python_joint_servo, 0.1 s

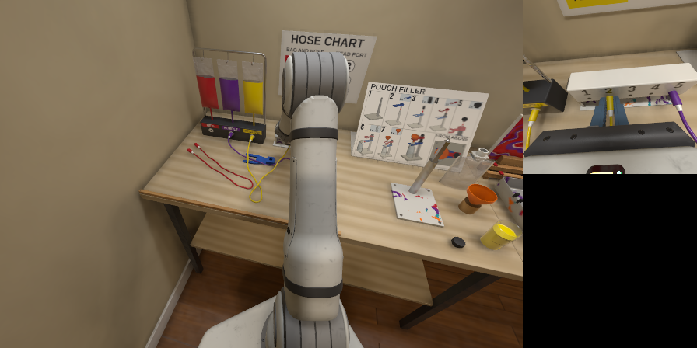R joints 25 36 105 -135 15 -35, 678 -328 86, 61 -48 -63, -62 -79 0, 12. Torso joints 414. Base. Camera -2 117 649, 65 -29 -70, -41 -91 0
arm.servo_j([0.430, 0.623, 1.827, -2.360, 0.261, -0.613])
arm.gripper.move(0.012)
torso.move(0.414)
base.move(0.000, 0.000, 0.000)

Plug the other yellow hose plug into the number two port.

arm.servo_j([0.432, 0.624, 1.825, -2.359, 0.259, -0.616])
arm.gripper.move(0.026)
